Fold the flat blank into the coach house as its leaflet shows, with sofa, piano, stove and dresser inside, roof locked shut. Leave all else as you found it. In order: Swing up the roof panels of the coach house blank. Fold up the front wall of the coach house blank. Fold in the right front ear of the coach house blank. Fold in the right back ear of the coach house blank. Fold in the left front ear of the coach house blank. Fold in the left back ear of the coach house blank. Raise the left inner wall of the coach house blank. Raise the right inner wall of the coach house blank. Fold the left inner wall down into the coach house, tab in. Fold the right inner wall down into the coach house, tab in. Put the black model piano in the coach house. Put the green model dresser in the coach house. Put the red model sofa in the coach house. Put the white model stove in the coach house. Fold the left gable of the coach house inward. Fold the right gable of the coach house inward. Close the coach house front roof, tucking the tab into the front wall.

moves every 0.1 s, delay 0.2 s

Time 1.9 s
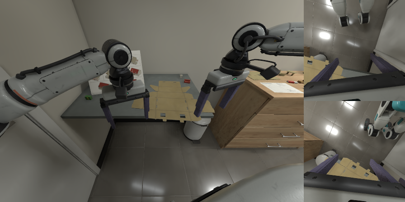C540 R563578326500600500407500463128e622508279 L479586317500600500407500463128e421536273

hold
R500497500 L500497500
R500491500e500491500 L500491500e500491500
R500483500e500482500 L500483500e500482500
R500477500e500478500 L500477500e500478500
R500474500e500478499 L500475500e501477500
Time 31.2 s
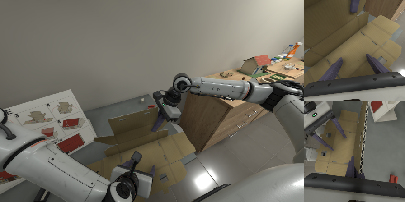C540 R504609320461591487465498594002e602548310 L491633292514582555597500476096e420539273

R508509478501499501500
R508512479501499501500
R507516480501500501500
R507518482500500500500
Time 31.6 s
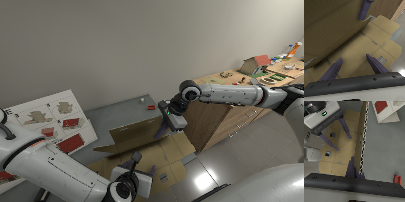C540 R506611313460591492465493593002e607549307 L491633292514582555597500476096e420539273

R505515487499499500500
R503512492
hold
R501507496497500499500
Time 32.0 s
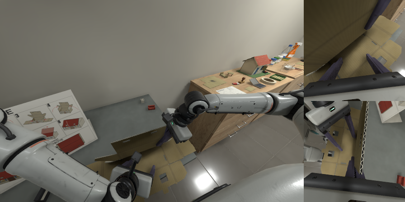C540 R508615307458591496465488593002e611550303 L491633292514582555597500476096e420539273

R501507497
hold
hold
hold
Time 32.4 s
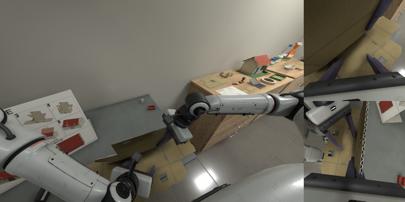C540 R509616307458591496465488593002e612550303 L491633292514582555597500476096e420539273

hold
R500505499497500499510
R498499504
R496491511496500499537
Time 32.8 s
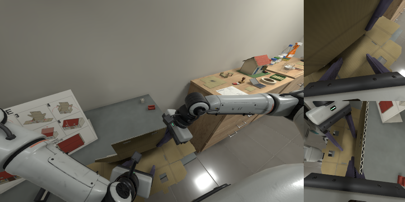C540 R509616307458591496465488593002e612550303 L491633292514582555597500476096e420539273

R496482521492500497500
R497473528490500496540e482489516
R500463535493500498540e485484513
R504458537497500500529 L499507501
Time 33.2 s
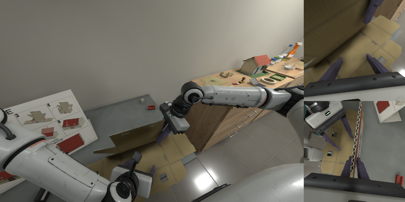C540 R507609314461591489465496594029e608549305 L491633292514582555597500476096e420539273

R507456536 L499499501
R508457533 L499490501e499489499
R509464522 L499486501e498485499
R509474510 L500489500
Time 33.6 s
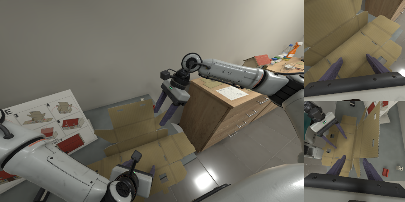C540 R509590329461591485465500594069e604542309 L491632291513583554597500476096e420538272

R507485504 L500495500
R504491503
L500500500
R501500501
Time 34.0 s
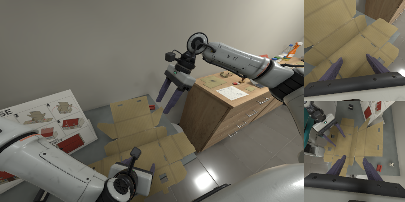C540 R512580333461591485465500594069e603538310 L491628292513583554597500476096e420534272

hold
R500501500
hold
hold
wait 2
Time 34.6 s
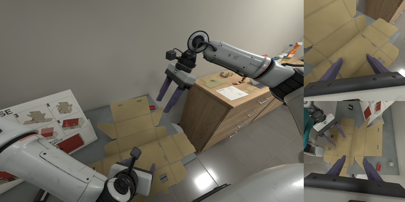C540 R513579334461591485465500594069e603538310 L491628292513583554597500476096e420534272

R500501499
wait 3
B495500500
B484500500
B469500500
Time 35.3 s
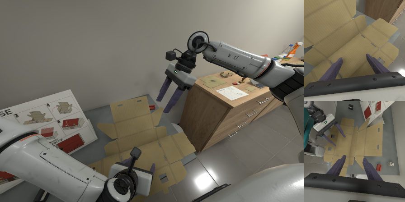C540 R513579333462591485465500594069e603538309 L491628291513583554597500476096e420534271

B456500500
B449500500
B450500500
R500500500 B459500500
